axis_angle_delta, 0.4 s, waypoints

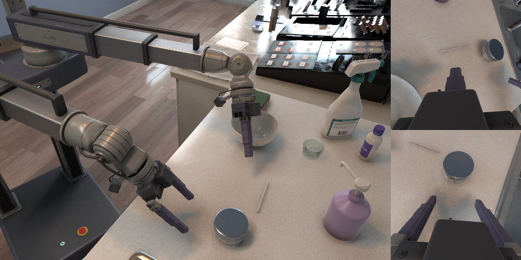R 829 178 66, 44 40 -81, 67 -74 0, 80. L 799 424 78, 56 -35 -75, 14 -86 50, 0. Camera 1172 -93 681, -58 50 -65, 65 76 1

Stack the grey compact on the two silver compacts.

right position: -0.1 -0.2 0.1; rotation: 0.67 -0.73 0.08 0.4
left position: 0.0 0.0 0.0; rotation: 0.23 0.97 -0.10 0.1; gripper: 0.1
